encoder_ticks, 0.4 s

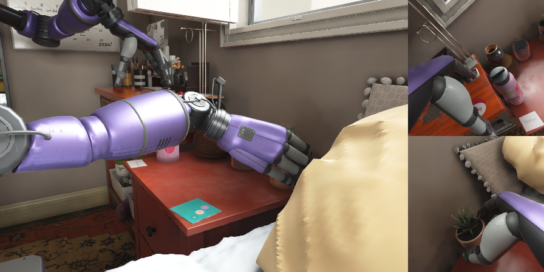R joints 32 12 -25 73 -31 -55 129, 1041 -385 713, 79 21 -58, 26 -97 0, 87, tips 26 25 217, 37 139 219, 7 137 219, -22 132 213, -48 136 192. L joints 74 32 -73 111 40 -90 71, 772 134 924, 0 0 -100, -100 0 0, 168, tips 26 19 216, 37 -182 218, 7 -183 219, -22 -184 213, -49 -181 180. Torso joints 447. Camera 398 -986 981, 49 84 -23, 86 -50 0
2408,2188,1767,2874,1700,1422,3520,87,26,25,217,37,139,219,7,137,219,-22,132,213,-48,136,192,2884,2412,1218,3311,2509,1020,2859,168,26,19,216,37,-182,218,7,-183,219,-22,-184,213,-49,-181,180,447

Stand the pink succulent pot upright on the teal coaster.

2374,2210,1774,2979,1726,1366,3482,73,27,35,217,37,133,218,7,133,218,-22,133,213,-48,136,192,2884,2412,1217,3311,2508,1020,2859,168,26,19,216,37,-182,218,7,-183,219,-22,-184,213,-49,-181,180,448
